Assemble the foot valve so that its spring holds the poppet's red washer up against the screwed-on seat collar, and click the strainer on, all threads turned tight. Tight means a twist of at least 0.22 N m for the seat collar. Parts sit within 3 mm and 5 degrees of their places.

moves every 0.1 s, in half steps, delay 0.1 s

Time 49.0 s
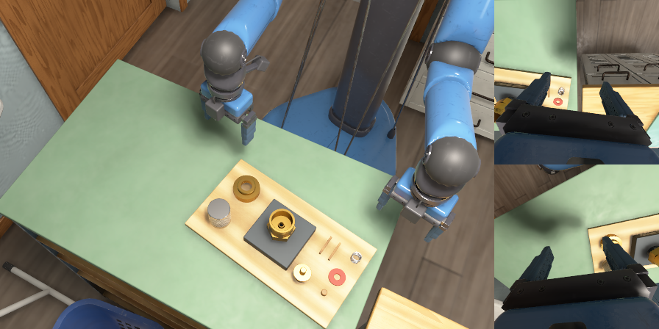C562 R491714386500600500578500437094e515674460 L577714333500600500578500437094e602680405

hold
B500499494
B501497480
B502494463
B503492449
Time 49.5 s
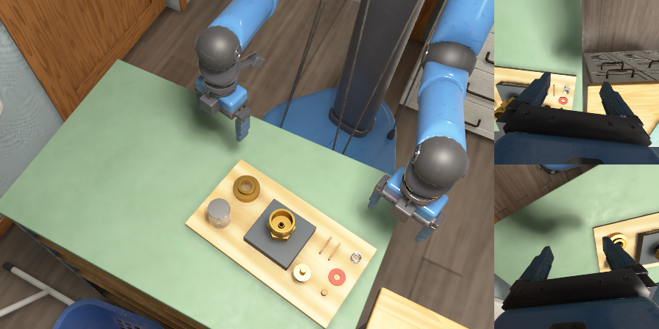C562 R487713390500600500575500434094e514674462 L570714334500600500575500434094e599680405

B503491442
B503491443
B502492451
B501494464
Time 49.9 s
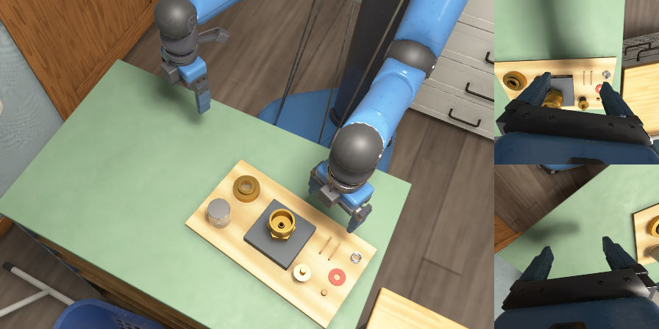C562 R467714411500600500563500422094e507674476 L540714340500600500563500422094e582680405

B500497482
hold
hold
hold
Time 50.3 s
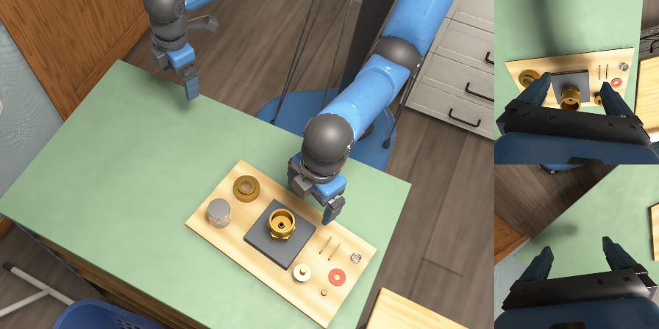C562 R463713417500600500559500419094e505674482 L532714343500600500559500419094e575680406

hold
hold
hold
hold
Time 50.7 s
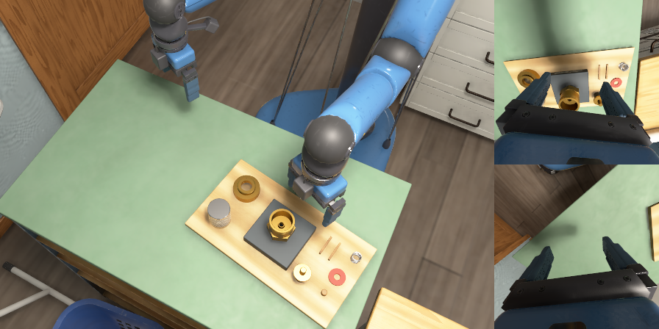C562 R463714417500600500559500419094e505674482 L532714343500600500559500419094e575680406

hold
hold
L511506489500500500460
L525512478500500500460
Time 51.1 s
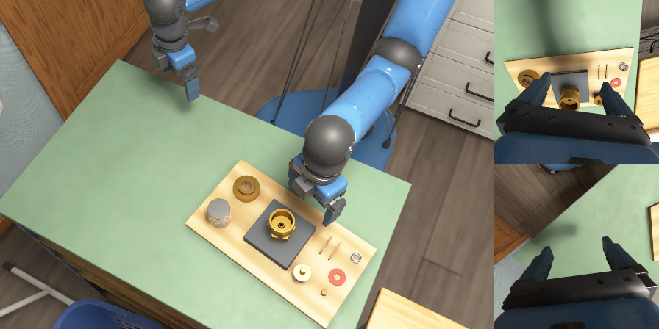C562 R463714417500600500559500419094e505674482 L533714343500600500559500419094e575680406

L541520466500500500460
L555528453
L561532446500500500460
L563534445500500500462
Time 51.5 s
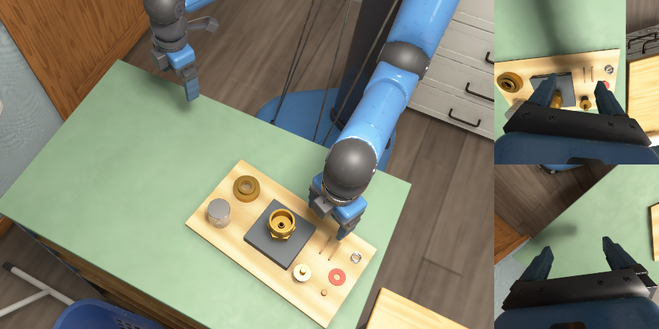C562 R463714417500600500559500419094e505674482 L543719334500600500559500419066e578680403

L558530450
L549524458
L535516470
L521510483
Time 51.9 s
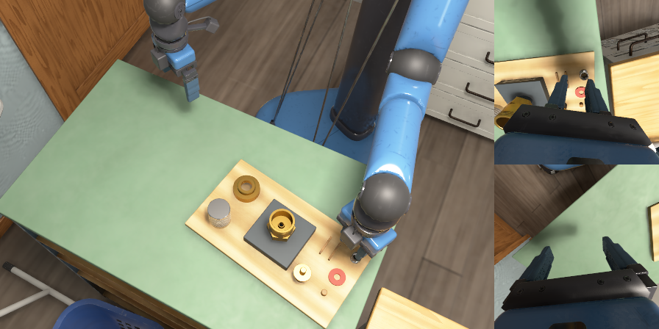C562 R463714416500600500559500419094e505674482 L555726323500600501559501419035e581679398

L511504491
L505502495
hold
L500500500
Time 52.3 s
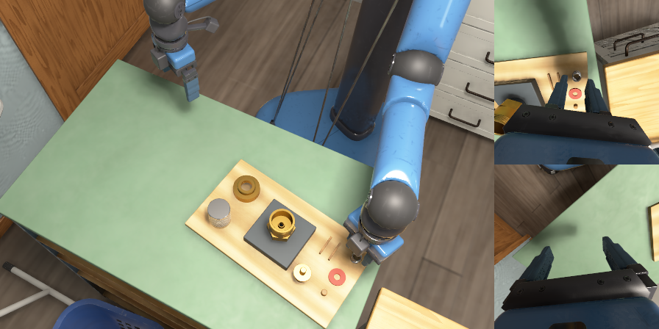C562 R463714417500600500559500419094e505674482 L557727321500600500559500419035e582678397

hold
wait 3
L500514500
L502528501
L501532502
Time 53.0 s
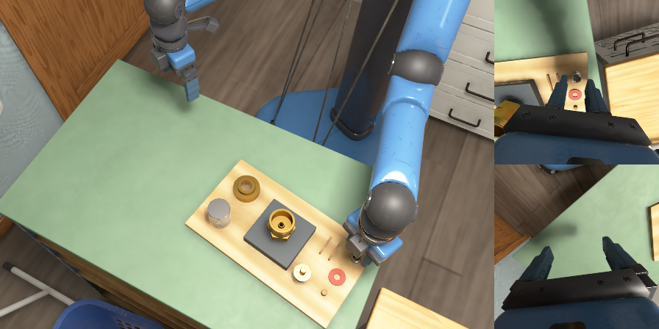C562 R463714417500600500559500419094e505674482 L557729321500600500559500419035e582678397

L499526502498500499500
L500514500
hold
hold
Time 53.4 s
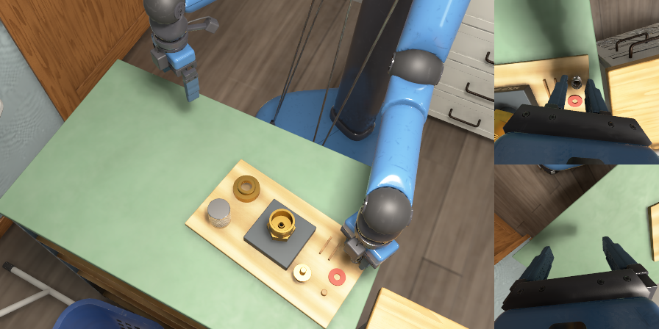C562 R463714417500600500559500419094e505674482 L557734322500600500559500419035e582679398

L500500500500500500482
hold
hold
hold
L500498500500500500494
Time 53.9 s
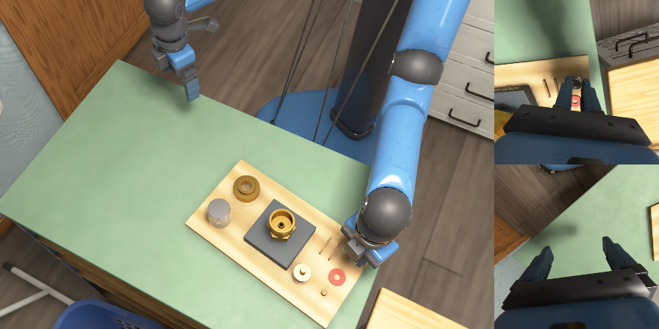C562 R463714417500600500559500419094e505674482 L557734321500600500559500419020e582679398

hold
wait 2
L498482501
L491462504
L466450511
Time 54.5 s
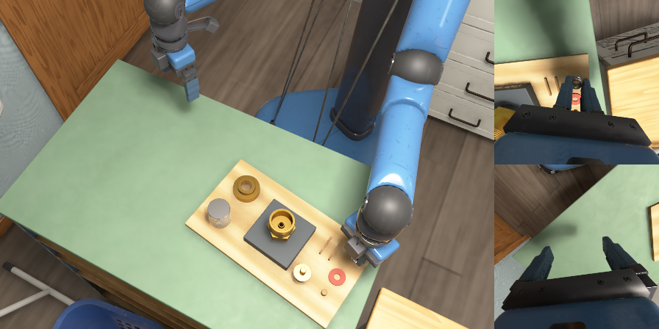C562 R463714416500600500559500419094e505674482 L556731322500600500559500419019e582678397

L440446521
L425446525
L420448526
L418452527
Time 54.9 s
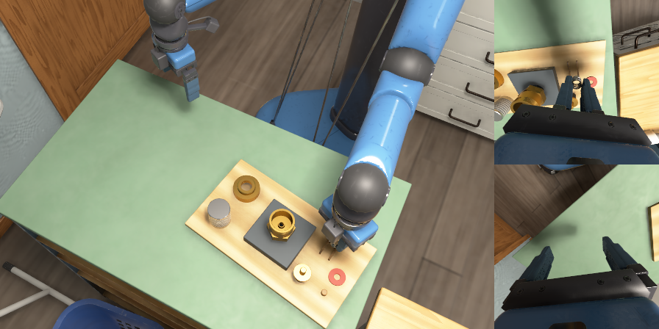C562 R463714417500600500559500419094e505674482 L543719326500600499559499419019e577677397

L418456527
L420466526
L428478521
L445490518
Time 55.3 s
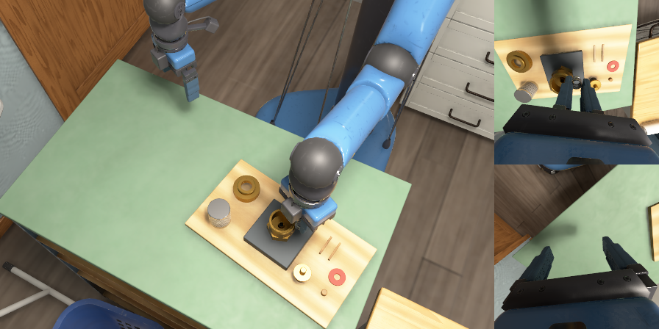C562 R463714417500600500559500419094e505674482 L523710332501600500559499419019e567674395

L466496511
L484498506
L493498502
hold
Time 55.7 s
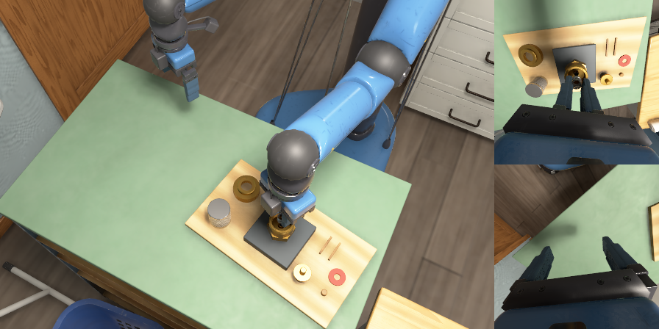C562 R463714417500600500559500419094e505674482 L518710334500600500559500419019e565673395

L500500500
hold
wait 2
L502510501
L502522501
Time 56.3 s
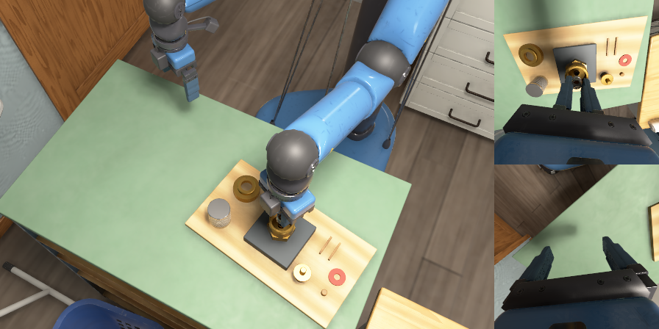C562 R463714417500600500559500419094e505674482 L518710334500600500559500419019e565673395

L502526501
L499522502
L499512502
hold
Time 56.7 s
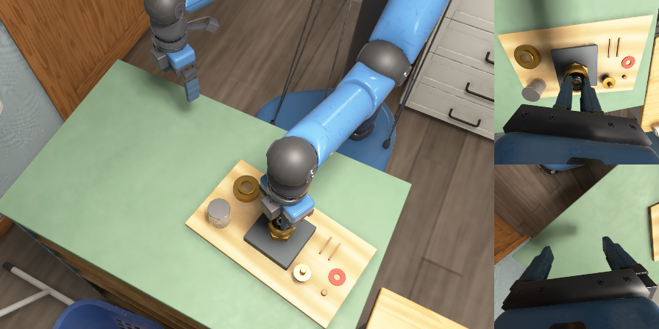C562 R463714417500600500559500419094e505674482 L518715334500600500559500419019e565674396

L500500500
hold
L500500500500500500510
L500498500500500500508
hold
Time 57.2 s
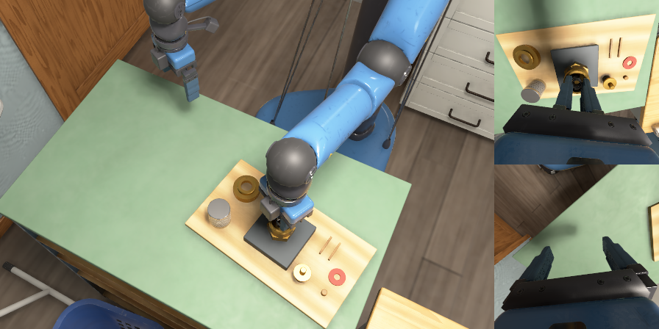C562 R463714417500600500559500419094e505674482 L518716334500600500559500419019e565674396

hold
L502498499500500500496
L507492490
L511486476
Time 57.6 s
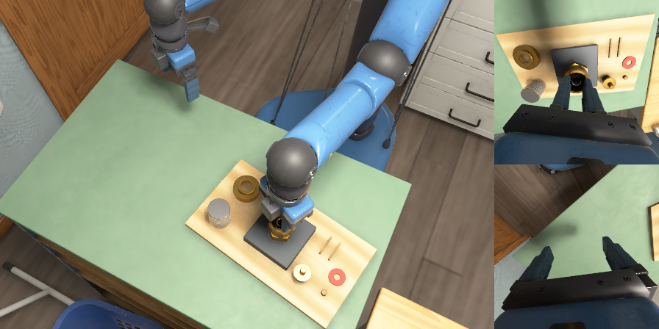C562 R463714417500600500559500419094e505674482 L518715334500600500559500419025e565674396

L522494452
L534506431
L537522427
L530532436
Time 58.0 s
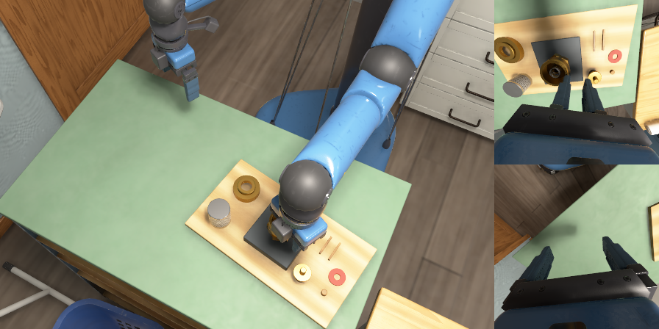C562 R463714417500600500559500419094e505674482 L525716320500600500559500419025e566669387

L521528454
L514518473
L508510488
hold
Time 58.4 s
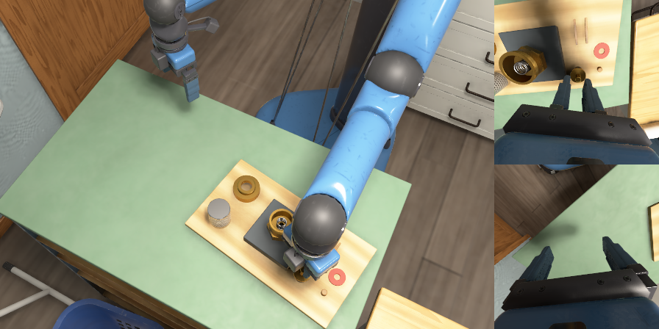C562 R463714416500600500559500419094e505674482 L528721313500600500559500419025e566666383

L501500498
hold
L500500500
hold
hold
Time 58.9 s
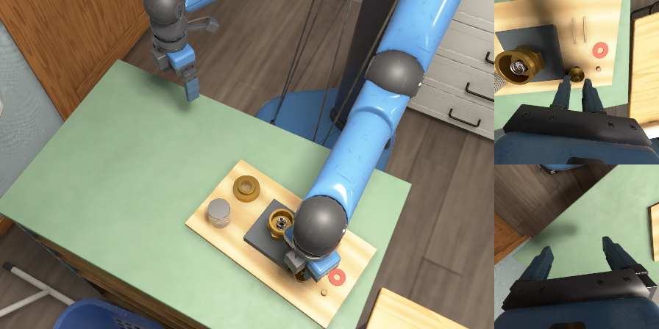C562 R463714416500600500559500419094e505674482 L528721312500600500559500419025e566666383

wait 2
L500516500
L500530500
L500534500502500501500
L500530500
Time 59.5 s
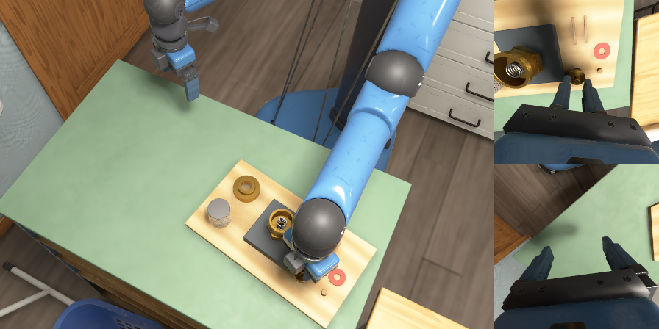C562 R463714417500600500559500419094e505674482 L528725312500600500559500419025e566666383

L500518500
hold
hold
L501498502500500500482
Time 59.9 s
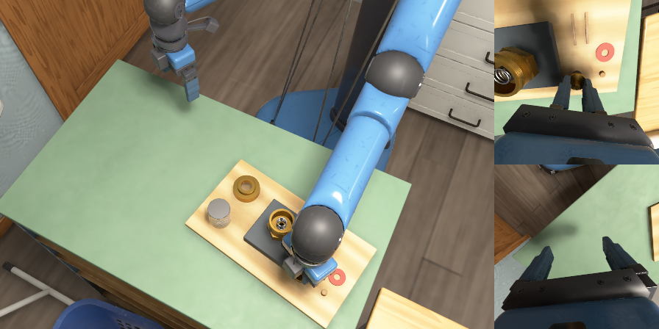C562 R463714416500600500559500419094e505674482 L528729312500600501559500419025e566665382

hold
L500500500
hold
hold
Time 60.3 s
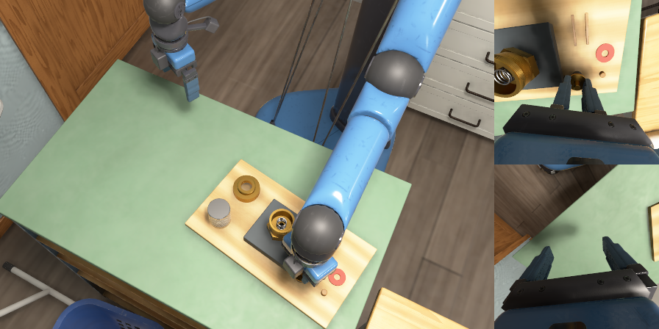C562 R463714417500600500559500419094e505674482 L528729312500600501559500419012e566666382

hold
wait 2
L500488500
L500474500
L500462500
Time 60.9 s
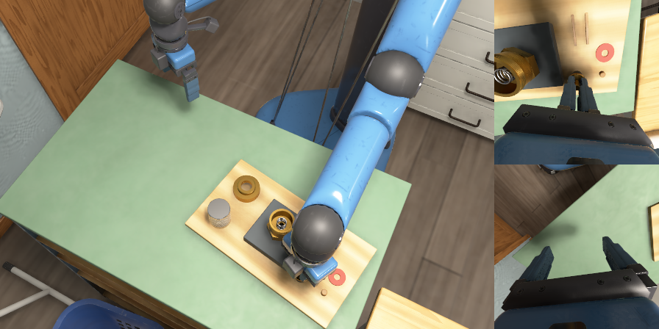C562 R463714417500600500559500419094e505674482 L528728312500600501559500419011e566666382

L501454504
L497442512
L490436522500500500500
L479440544
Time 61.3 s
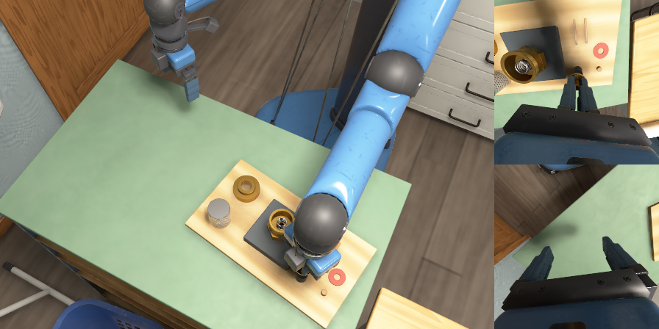C562 R463714416500600500559500419094e505674482 L528718313500600500559500419011e566666383

L470450564500500500500
L467466574
L469480568
L475494551
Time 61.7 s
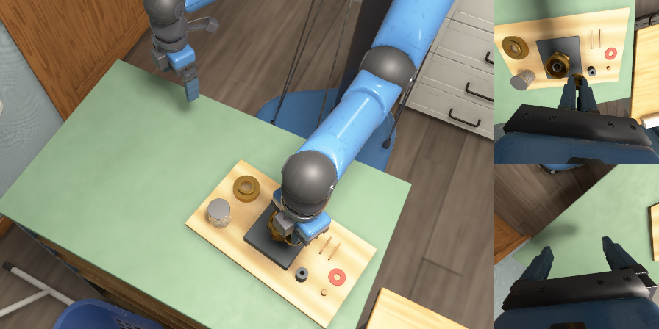C562 R463714417500600500559500419094e505674482 L522707326500600500559500419011e565670390

L485500531
L493500517
L498500508
hold
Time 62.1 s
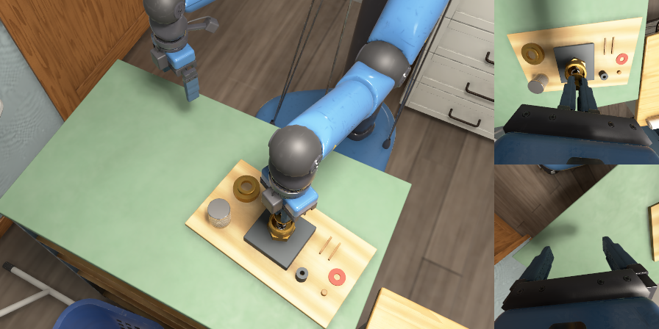C562 R463714417500600500559500419094e505674482 L518706334500600500559500419011e564672394

L499500502
hold
hold
hold
L500512500
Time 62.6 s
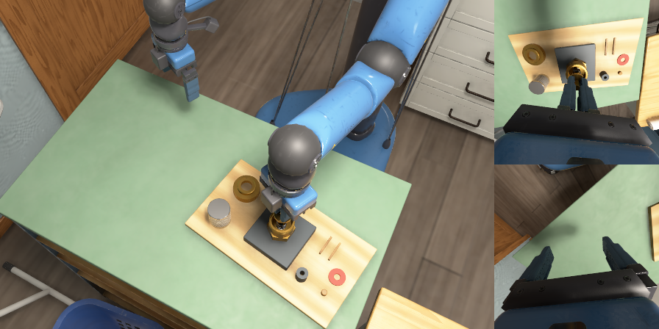C562 R463714417500600500559500419094e505674482 L518706334500600500559500419011e564672394

L500524500
L500528500
L500526500
L502524501
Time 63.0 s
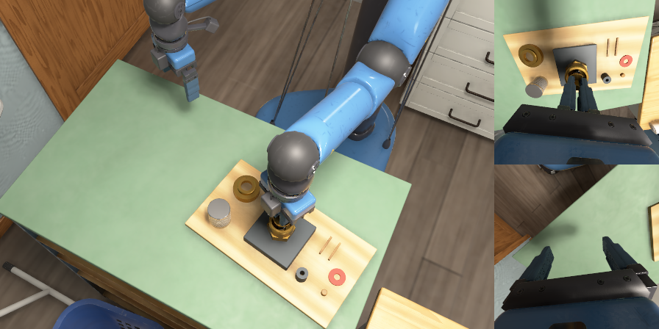C562 R463714417500600500559500419094e505674482 L518712334500600500559500419011e565673395

L500522500
hold
L501504502
hold
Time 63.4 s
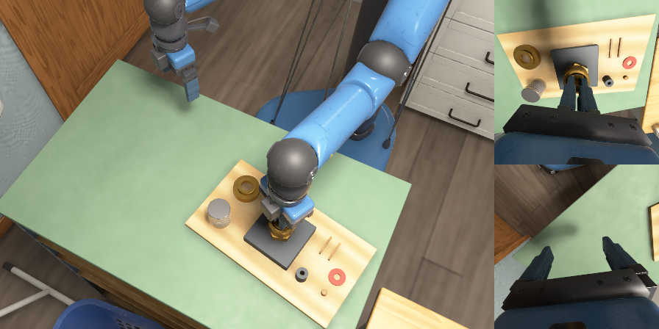C562 R463714417500600500559500419094e505674482 L518715334500600500559500419011e565674396

L500498500
L500498500500500500510
L500500500500500500508
hold
hold
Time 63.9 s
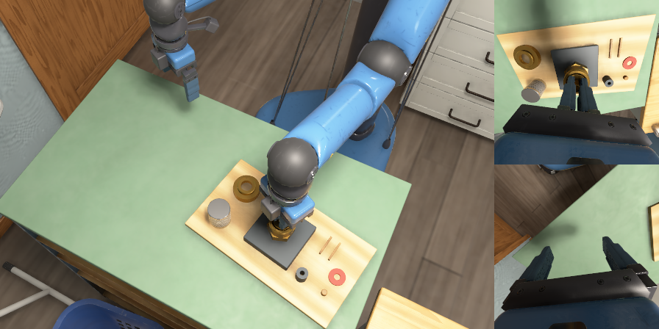C562 R463714417500600500559500419094e505674482 L518715334500600500559500419011e566674396

hold
hold
L500496500500500500526
L502482499
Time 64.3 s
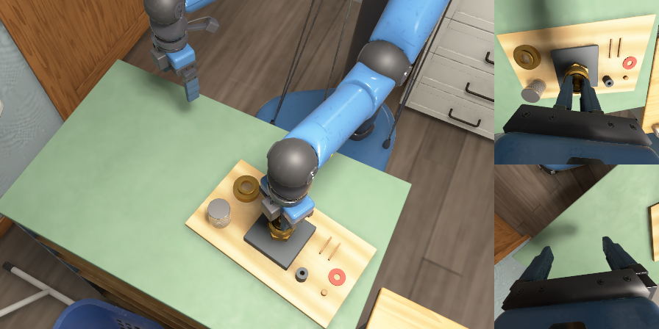C562 R463714417500600500559500419094e505674482 L518716334500600500559500419019e566674396

L507470496500498500500
L526474482500490500500
L545488467500484500500
L558510454500480500500
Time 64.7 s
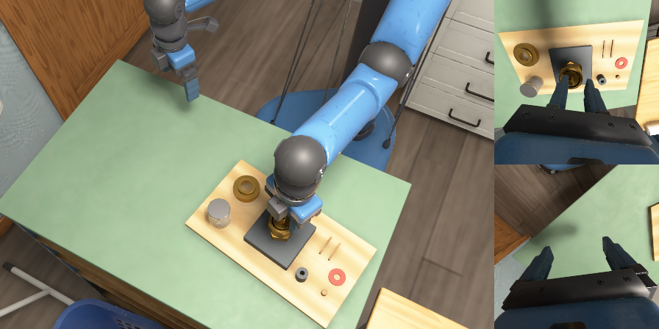C562 R463714417500600500559500419094e505674482 L522711331500600500563500422039e566673395

L564530449500478500500
L563548451500478500500
L560556455500478500500
L555554457498480499500
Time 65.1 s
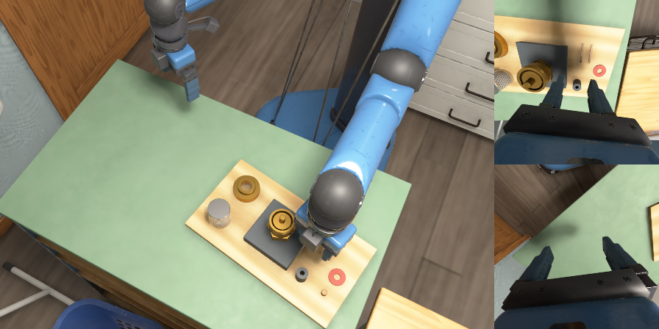C562 R463714416500600500559500419094e505674482 L536719320500600501575501434045e571673391

L549548464498482499500
L537536473498486499500
L523520484498492499500
L510510493
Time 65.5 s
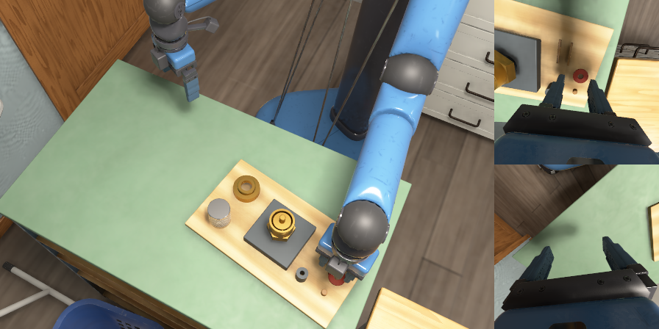C562 R463714417500600500559500419094e505674482 L545728313500600500582500443045e575672387

L505504497500498500500
hold
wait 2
L500500500
hold
